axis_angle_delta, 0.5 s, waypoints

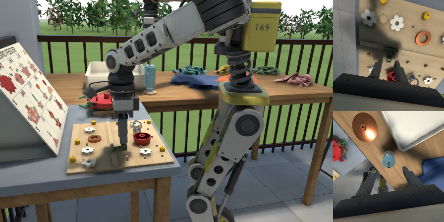R 368 -258 1047, 0 0 -100, 0 -100 0, 76. L 339 385 851, 0 0 -100, 34 -94 0, 32. Base. Camera 157 1058 1163, 9 -94 -32, -99 -10 3

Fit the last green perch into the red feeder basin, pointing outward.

right position: 0.0 0.0 0.0
left position: 0.0 -0.2 -2.6; rotation: 0.07 -0.08 0.99 1.1
base: 0.0 0.0 0.0
